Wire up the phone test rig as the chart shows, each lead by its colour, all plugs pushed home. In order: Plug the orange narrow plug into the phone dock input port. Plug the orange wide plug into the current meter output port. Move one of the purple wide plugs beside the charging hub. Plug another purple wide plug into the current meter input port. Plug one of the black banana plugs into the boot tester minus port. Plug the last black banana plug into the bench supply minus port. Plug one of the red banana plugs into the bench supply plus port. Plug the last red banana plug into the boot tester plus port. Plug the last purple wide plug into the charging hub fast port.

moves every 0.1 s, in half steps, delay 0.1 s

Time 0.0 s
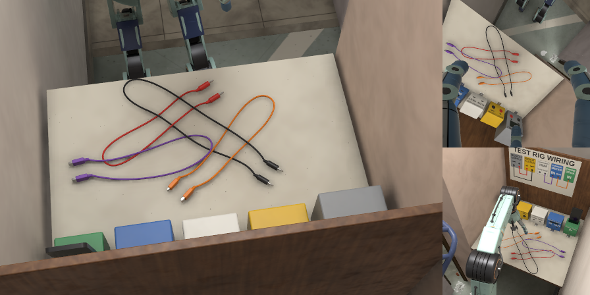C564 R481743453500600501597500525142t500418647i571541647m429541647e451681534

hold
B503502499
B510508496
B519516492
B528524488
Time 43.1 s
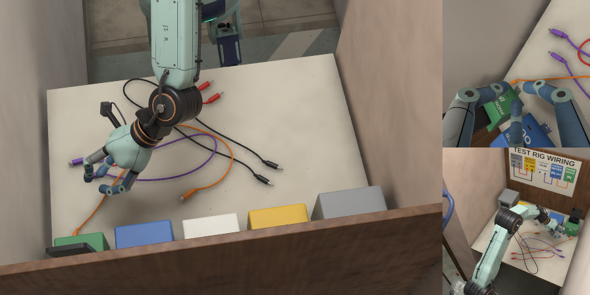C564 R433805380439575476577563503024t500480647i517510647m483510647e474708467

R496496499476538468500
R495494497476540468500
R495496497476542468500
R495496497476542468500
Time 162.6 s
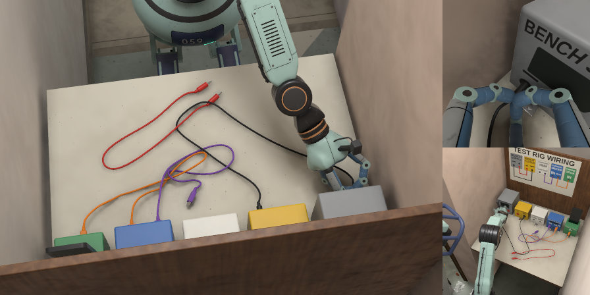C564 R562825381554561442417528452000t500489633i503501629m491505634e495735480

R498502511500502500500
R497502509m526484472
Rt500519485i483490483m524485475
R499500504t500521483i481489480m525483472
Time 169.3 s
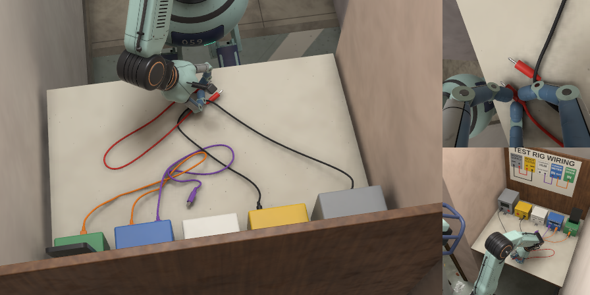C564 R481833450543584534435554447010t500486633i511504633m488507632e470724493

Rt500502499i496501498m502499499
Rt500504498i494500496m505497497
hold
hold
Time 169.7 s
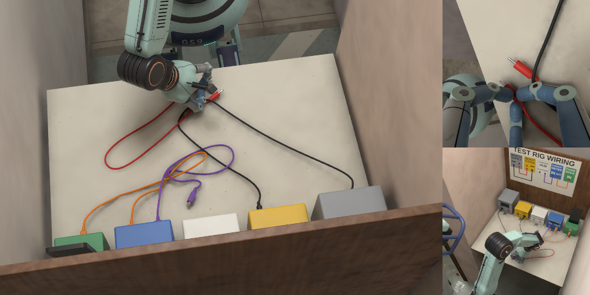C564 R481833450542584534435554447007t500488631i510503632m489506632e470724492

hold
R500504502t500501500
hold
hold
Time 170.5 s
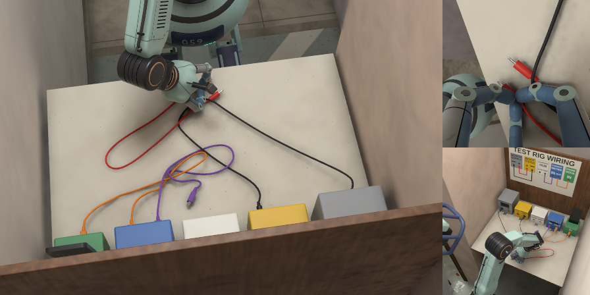C564 R481833450542584534435554447005t500490630i509503632m489506632e470724493

R500482500i495500498
R500474500m505498498
R500468500t500501500
R500462500
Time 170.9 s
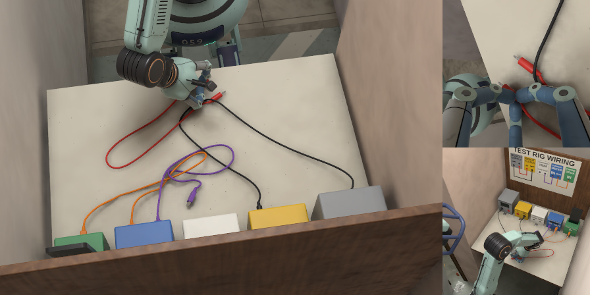C564 R481829450542584534435555447005t500490630i509503632m489505632e471722495

R500470500m505498497
Rt500501500i495499497
hold
hold
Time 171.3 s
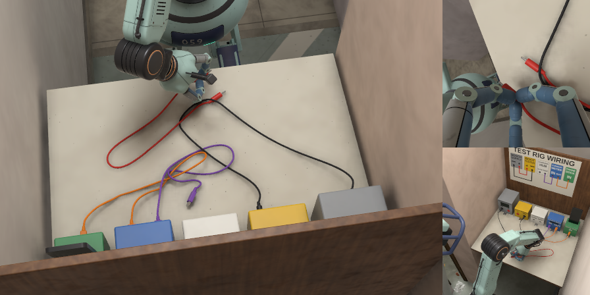C564 R481824450542584534435554447004t500490630i509503632m489505633e471721498

hold
R505494495504514497500
R512486488509528494500t500503499i492498495m508496495
R522484478513540492500t500505497i489496492m511495492
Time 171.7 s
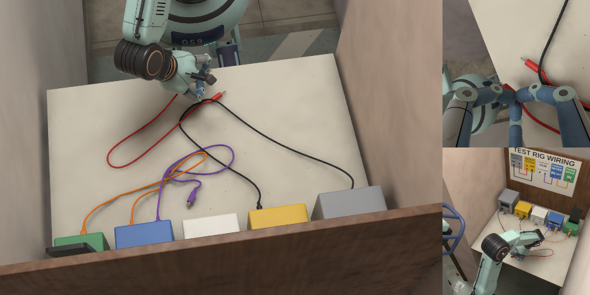C564 R482823449546583533432556453004t500491631i509503632m489505633e471721497

R535488467517548491500t500505497m512494492
R546492461517552491500t500505497i488496492
R551492456517552491500
R554494452516552489500m512495491
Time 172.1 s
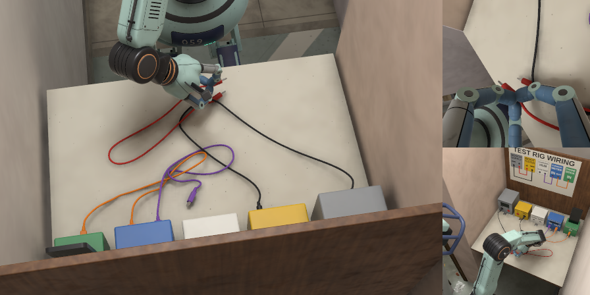C564 R490820442561576524425564486002t500493630i509502632m490504633e471722495

R558496449516552489500i487496492
R560498447516554489500
R562498446516554489500
R562500446517552491500
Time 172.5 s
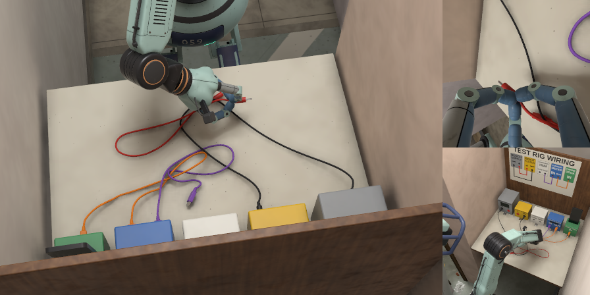C564 R503819430572569507432569524002t500493630i509501632m490504633e472723493

R563502444517552491500
R563502444514552489500t500505497
R563502444514552489500
R563502442517554491500
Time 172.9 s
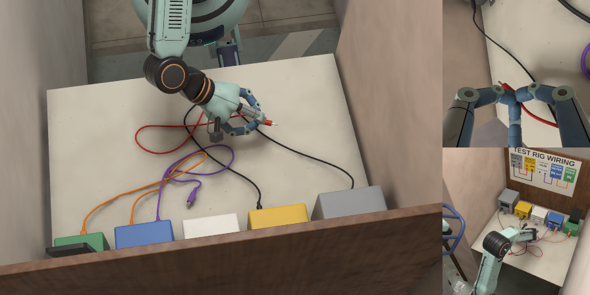C564 R517820418576564487452568555002t500493630i509501632m490504633e475724492

R565504442517554491500
R563506442515552491500
R563508440517554491500
R559508441517554491500
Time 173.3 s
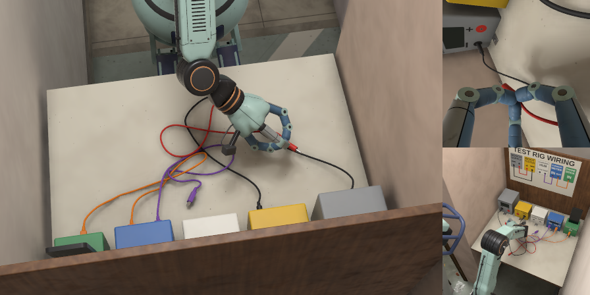C564 R531821405571563467482561577002t500493631i509501632m490504633e480725491

R557508443515552491500
R553510444515552491500
R547514445515552491500m513495491
R533512458511542492500
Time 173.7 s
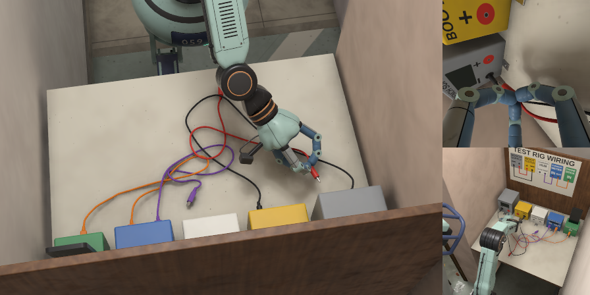C564 R542823392559564450518550585002t500493631i509501632m490504633e486728487

R519510472507528495500
R508506486504516497500
hold
R500498498
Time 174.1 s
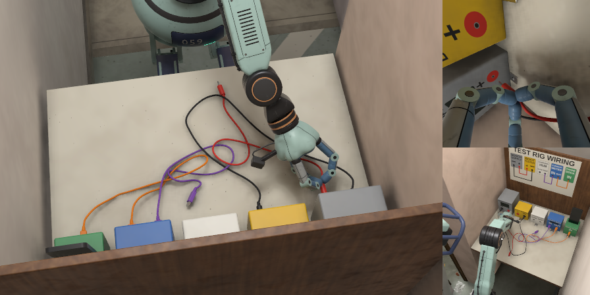C564 R545825387551565443535545582002t500493631i509501632m490504633e489730485

hold
hold
R501498494504494499500
R500496490508488501500
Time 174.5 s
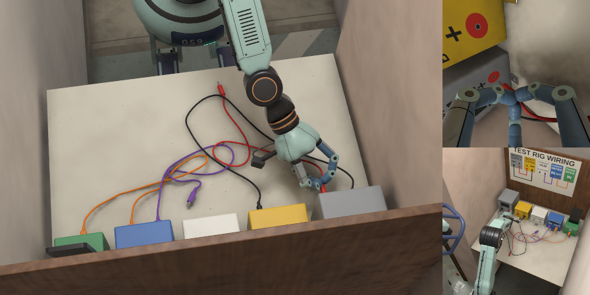C564 R546825386551565443535545582002t500493631i509501632m490504633e489730484

R498498488511486502500
R496500489511486502500
R499502492
R499502494
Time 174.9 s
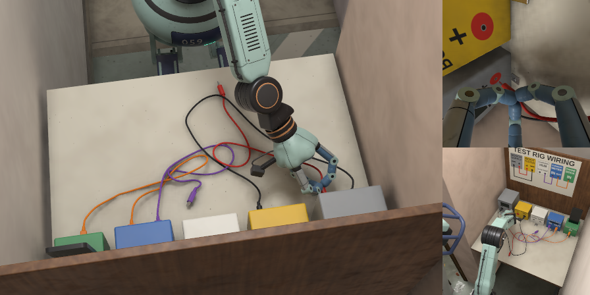C564 R545825384555569453526539588002t500493631i509501632m490504633e488732481

R501500494
R501500494
R501500494
R501500492
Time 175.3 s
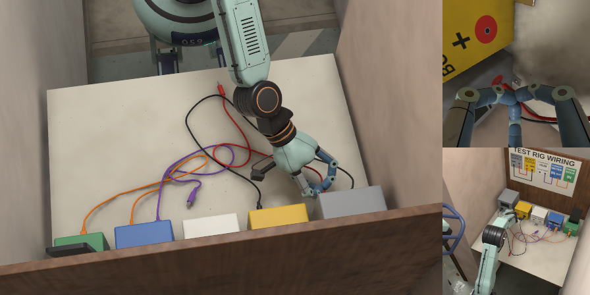C564 R546825383556569454526539588002t500493631i509501632m490504633e488733481

R500500490500500500500i486496491
R502500489t500505497
R502500489
hold
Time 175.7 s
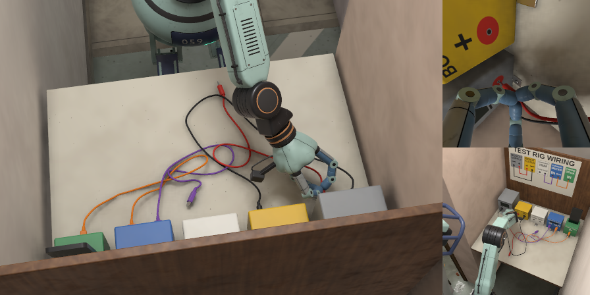C564 R545825382556569454525539589002t500494630i510502633m490505633e488733480

hold
Rm512493491
hold
hold
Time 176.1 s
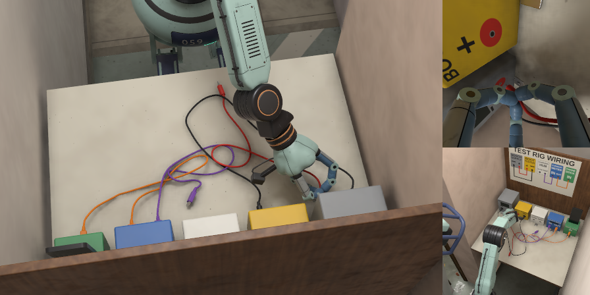C564 R546825381556569454526539589001t500494631i510501633m491505633e488734480

R499500506
R498500514
R498500521
R498500521
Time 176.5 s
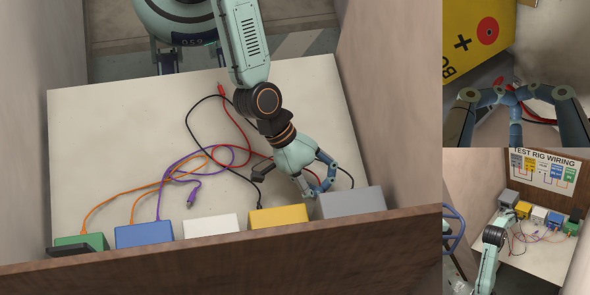C564 R545825383556569453526539588001t500494631i510501633m491504633e488732481

R498502514
R499500506
hold
hold
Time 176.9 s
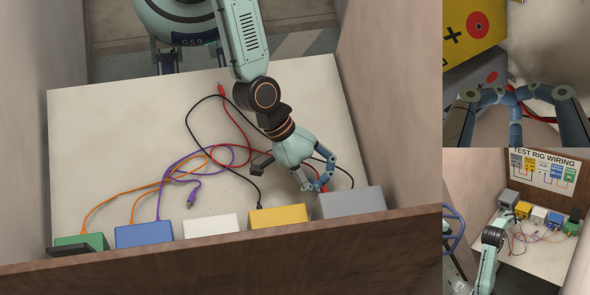C564 R545825386556569453526539588001t500494631i510501633m491504633e488731483

R501488504491502508500
R499476508481504518500
R503474518475508529500
R503480520471510533500
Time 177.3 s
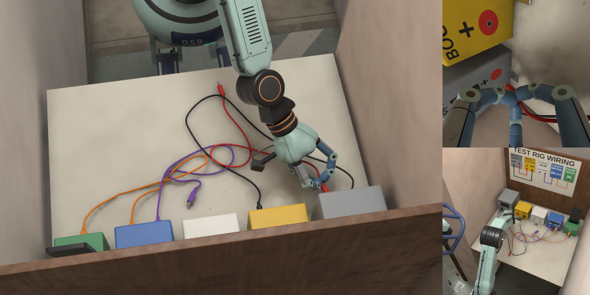C564 R545822387548569446524549584001t500494631i510501633m491504633e488728488

R504486511476506527500
R501500508485504521500
R499508508493504517500
R501504508493504517500
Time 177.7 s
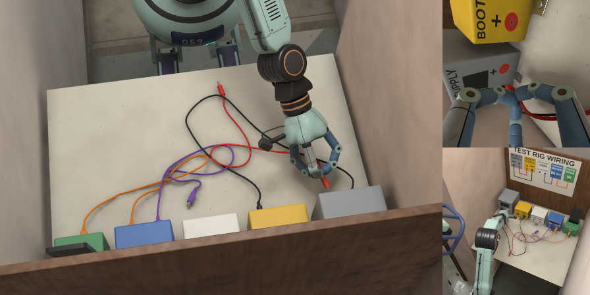C564 R545820389533567434516565574001t500494631i510501633m491504633e490726492

R501500506493504517500
R502508502488506524500
R507516495484508535500
R510520486484510535500
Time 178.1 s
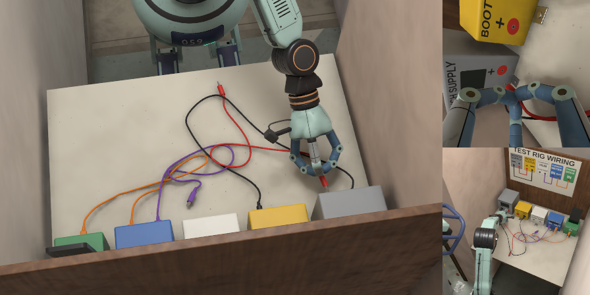C564 R545821390519566427507573568001t500494631i510501633m491504633e494727491

R508522478489510528500
R505516481493506517500
hold
hold
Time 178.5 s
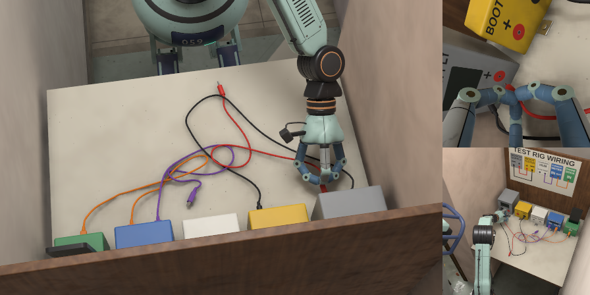C564 R546825386503562422497578562001t500494631i510501633m491504633e500732487

R500500500
hold
R501502496
R503500491498502498500
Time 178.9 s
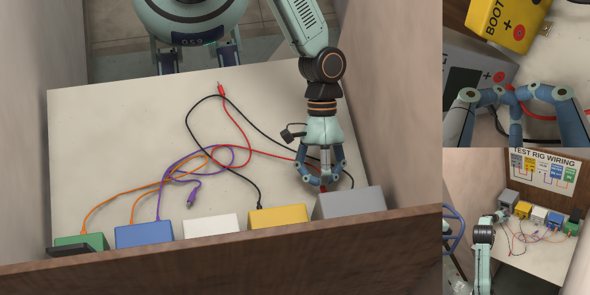C564 R546825386503562422497578562001t500494631i510501633m491504633e500732487

R504500489496504499500
R504502487494502499500
R502502489
R501500492
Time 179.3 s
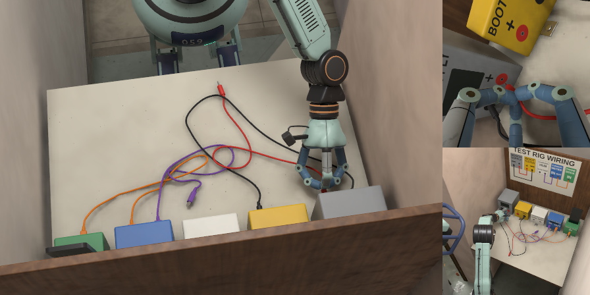C564 R546825383502560420499580560001t500494631i510501633m491504633e501733486

R501500492
R501500492
R502500489
R502500487
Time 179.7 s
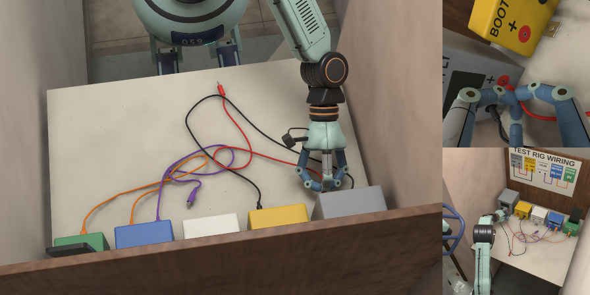C564 R546825383503560420499580560001t500494631i511500633m492505632e502734485

R502502487t500505497
R500502490500502500500
Ri485497491
hold
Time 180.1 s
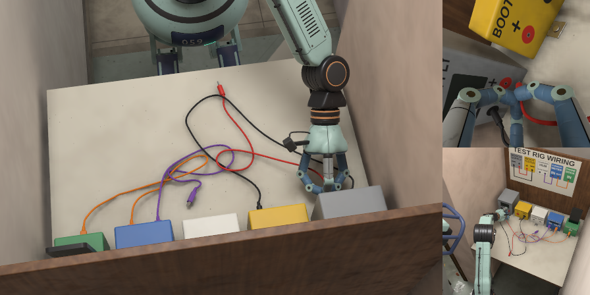C564 R547825380502560420499580560000t500494631i510500633m493505632e502735484

Ri485497491
Rt500505496
R497500507
R495502515502500500500
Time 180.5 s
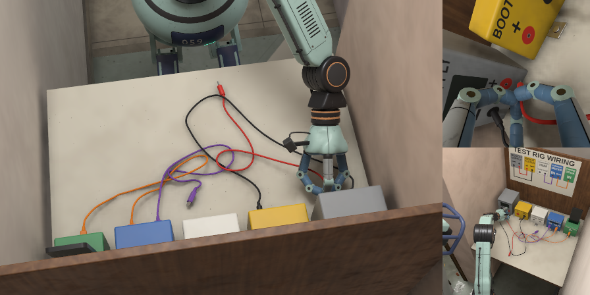C564 R547825381502560420499580560000t500494631i510500633m493504632e502734484

R490504524506500501500
R487508531511500502500
R487508533515500503500
R486512535519500503500
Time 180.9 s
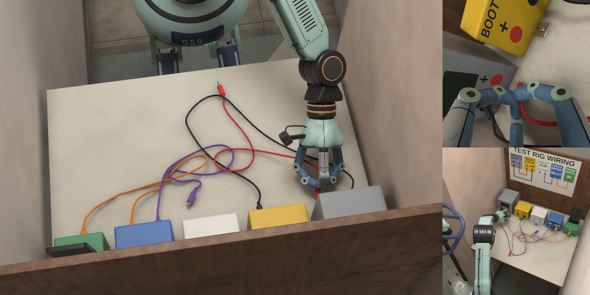C564 R544826386501564423498577564000t500494631i510500633m493504632e500732486

R486514535523500502500
R487514533523500504500
R488514526521500504500i485497491m509494493
R491512520517500503500
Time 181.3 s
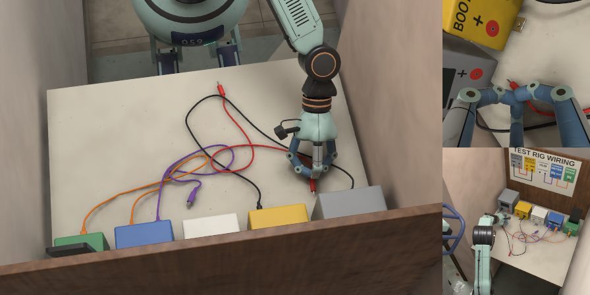C564 R542829394500575434496566575000t500494631i509500633m495504631e498730489

R496506511510500500500
R499502504t500506496
hold
hold
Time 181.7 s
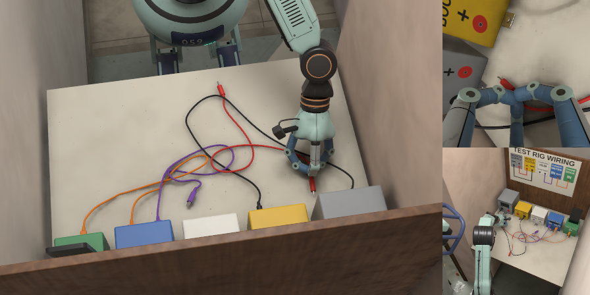C564 R541831396499579439496561579000t500494631i509500633m495504632e498729489

Rt500505496i487496491m508495493
Rt500498499i495500496m501499497
Rt500489501i506507499m491504500
Rt500485502i511510500m486507501
Ri510509501
Ri506506501
Rt500498500
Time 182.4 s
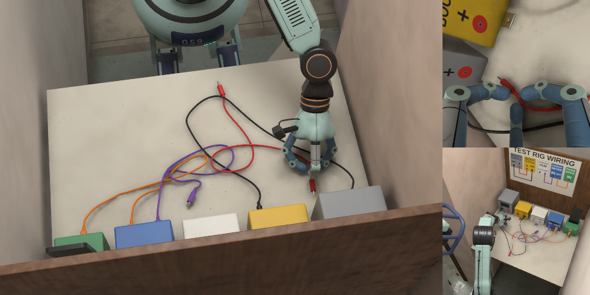C564 R541831396499579439496561579024t500479633i518509632m483510632e498729489

hold
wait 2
R500498500
R500496500
R500492500
